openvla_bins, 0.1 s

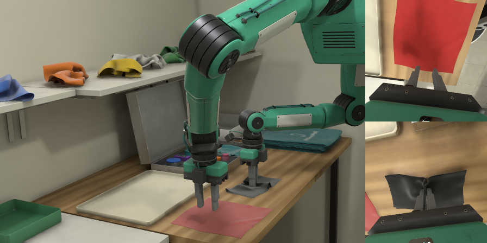R 235 202 1704, 5 98 20, 49 -20 85, 6. L 68 222 1383, 7 96 27, 85 8 -52, 34. Base. Camera 585, -4 -98 -21

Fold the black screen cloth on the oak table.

128 128 128 128 128 128 29 128 128 128 128 128 128 78 128 128 128
